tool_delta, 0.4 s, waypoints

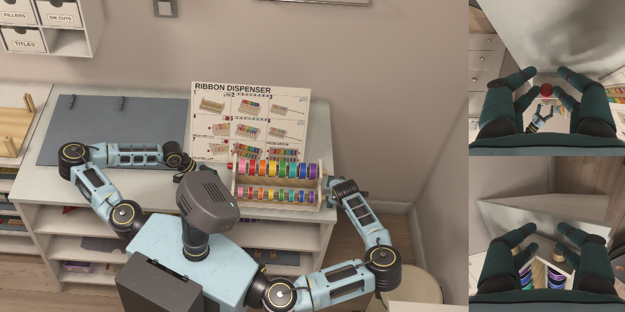R 377 1482 1064, 4 81 59, -5 59 -81, 30, tips 19 -23 131, 19 23 132, -19 22 131, -19 -22 131. L -32 1494 1078, 61 79 -5, 7 0 100, 30, tips 19 23 131, 19 -23 131, -19 -18 133, -19 17 133. Base. Camera 1544, 2 77 64, 100 -2 0

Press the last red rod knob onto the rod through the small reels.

R499500500500500500499t500500500i500500500m500498500r500500500 L497500517500500500501t500500500i500500500m500510498r500490497 B500500500
